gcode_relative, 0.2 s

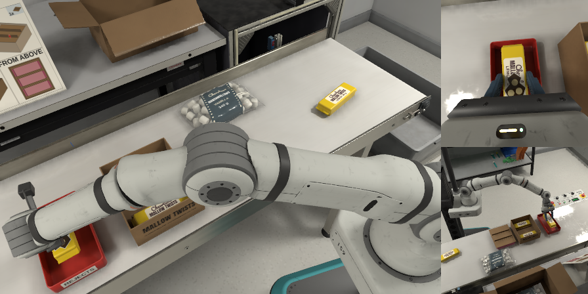R 787 -287 75, 15 -55 -82, -96 -27 1, 51. Base. Camera 485 198 784, -15 -64 -75, -96 28 -5

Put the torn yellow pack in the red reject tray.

G91 G1 X-0.7 Y0.7 Z-19.2 A0.0 B0.0 C0.0 S48.1
